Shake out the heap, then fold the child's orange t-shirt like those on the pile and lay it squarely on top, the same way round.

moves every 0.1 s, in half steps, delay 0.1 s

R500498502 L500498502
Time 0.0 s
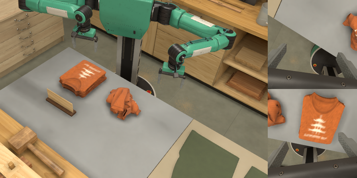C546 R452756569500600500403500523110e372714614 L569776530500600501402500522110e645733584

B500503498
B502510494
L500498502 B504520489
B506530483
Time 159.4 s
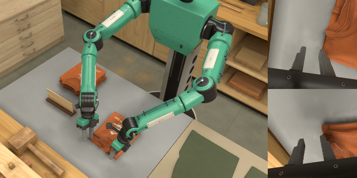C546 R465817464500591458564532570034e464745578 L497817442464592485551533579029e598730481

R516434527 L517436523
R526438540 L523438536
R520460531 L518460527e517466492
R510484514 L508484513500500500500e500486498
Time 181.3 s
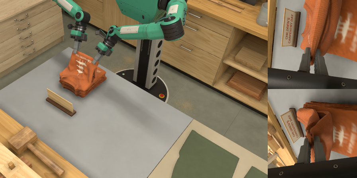C546 R435785593485577438546561564009e382731696 L465785573447577464546562564009e562697546

R522542530500500500500e503524505 L522542530
R522546530e503524505 L522546528
R520546527 L520548527
R519548525 L518548527
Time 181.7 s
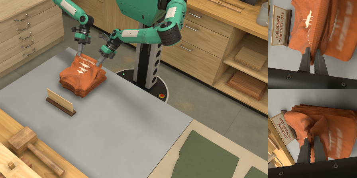C546 R439795599485576437546562564009e383736698 L469794579447577464546562564009e560704546

R517544523 L517546525
R515542520 L515544520
R513536518 L514538516e488532502
R510530514 L510530512
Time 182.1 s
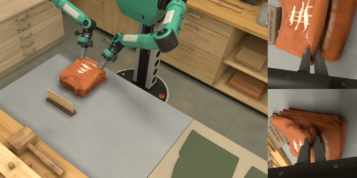C546 R442804603485576437546562564009e384743700 L472804584447577464546562564009e557714545

R509522509 L509522509
R505512505 L505512505
R504504503 L504504503500500498500
hold
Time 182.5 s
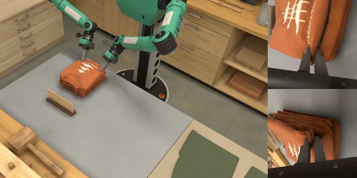C546 R443808605485576437546562564009e385746700 L473808585446576464545562564009e556718546

hold
hold
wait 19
R502500502500500500511 L502500502500500500511
R502498502 L502498502
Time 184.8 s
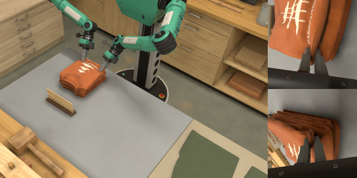C546 R443808605485576437546562564009e385746700 L473808585447577464546561564011e556717546

R502496502500500500521 L502496502500500500512
R504494503 L502492502
R505492505 L503490505
R508484511502500498500 L506484511502500500500
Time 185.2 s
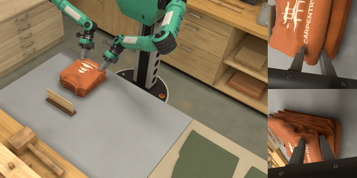C546 R443808605485576437546562564032e385746701 L473808586447577464546561564032e556717546

R513478518504500499504 L513478518504500499504
R518472527507500495500e494478499 L521472525507500495500
R524466532511500492500 L524466532509500493500
R523458534516500490500 L523458534516500490500e510456501
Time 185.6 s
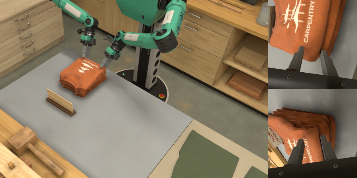C546 R446803610487579440547558566036e384744701 L476803590449580467547558566036e557714545

R522448531520500487500 L522450531520500485500e514438502
R510440528522500485500 L523440520523500483500e528428504
R498434526525500483500 L527432508523500483500e546424503
R482428526525500483500 L533428493525500483500e568424504
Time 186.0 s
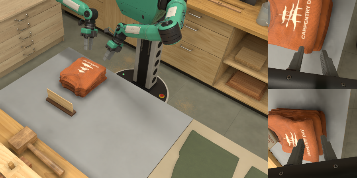C546 R449794615494587451552545573036e382735701 L480794595457587477552545573036e560703546

R472430524522500485500 L537432483522500485500
R481456517514500490500 L524456487516500490500
R495484507
L502498500
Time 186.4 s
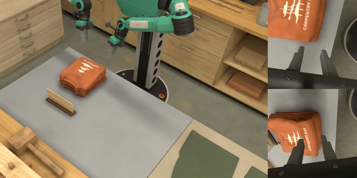C546 R445780620504593464556528578036e380724707 L487781592466594491556527578036e573690547

hold
hold
hold
hold
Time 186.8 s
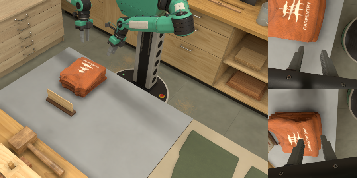C546 R445781620504593464556528578036e380724707 L487781592466594492556527578036e574690547

L502500500
R502500500
hold
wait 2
R490486515506500499518 L520486491501498496518
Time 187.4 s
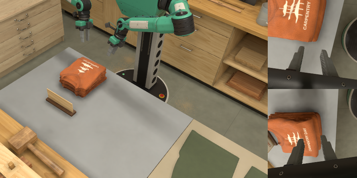C546 R445781620504593464556528578036e380724707 L487781592466594491556527578036e574690547

R476472525510500499537 L537472479503498492537
R469464530512500502500 L547464472505498491500
R471464530512502502520 L548466473505498491524e561478509
R472466528512502500500 L547468472503498490500
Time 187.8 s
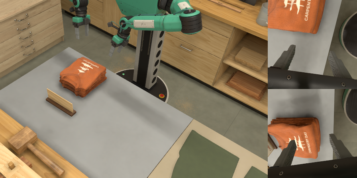C546 R440776625504596471556522580082e379721712 L494775587471596494556522580083e582687548

R468466528512500500518 L545466472504498488519
R468466528512500500500 L545466472504498488500
R472468528510502501500 L542468476503498490500
R483480518506502501500 L528480486503500494500
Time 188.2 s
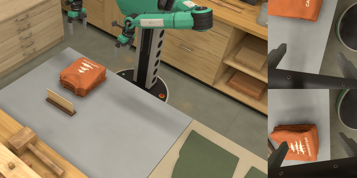C546 R433769630504598479557515581110e379717718 L503769581479598496557516581110e595684550

R495492507504500501500
hold
R502500500
hold
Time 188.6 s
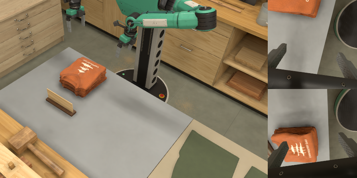C546 R431767632504598481557513581110e379716720 L505767580480598497557514581110e599684551

hold
hold
hold
hold
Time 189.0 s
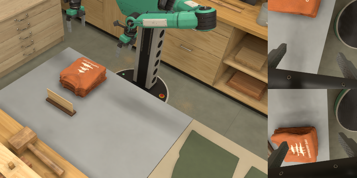C546 R432767632504598481557514581110e379716720 L505767580480598497557514581110e599684551

hold
hold
hold
hold
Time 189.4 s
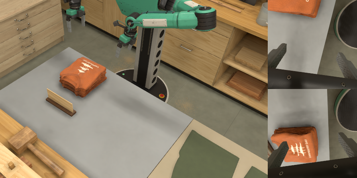C546 R432767632504598481557514581110e379716720 L505767580480598497557514581110e599684551

hold
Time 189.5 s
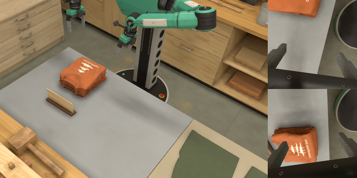C546 R432767632504598481557514581110e379716720 L505767580480598497557514581110e599684551

hold
hold
hold
hold
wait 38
done
